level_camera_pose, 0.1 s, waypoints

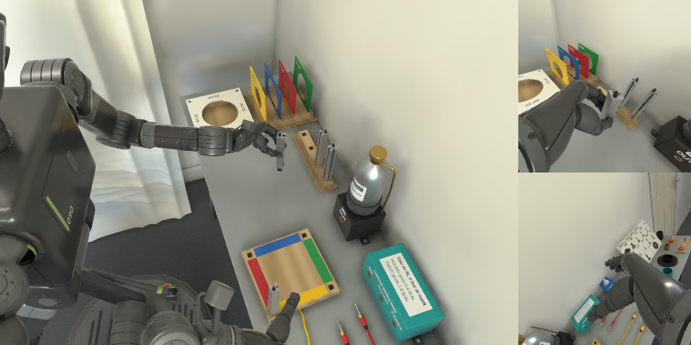R 90 659 208, 64 48 60, 69 -1 -72, 96, tips 15 -12 123, 21 106 124, 4 106 125, -13 107 122, -28 104 102. L 53 979 802, 72 68 -14, -20 1 -98, 15, tips 15 -30 124, 24 -60 126, 6 -60 126, -10 -42 56, -22 -42 51. Base. Camera 1130, 0 80 59, 100 0 0
R523665302564548560569499428096t500500500i500500500m500500500r500500500l500500500 L513745451572568486480501402015t500500500i500500500m500500500r500500500l500500500 B500500500

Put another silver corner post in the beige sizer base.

L508745441568568474464500407001t502484495i499507498m500508497r501501500l501501500
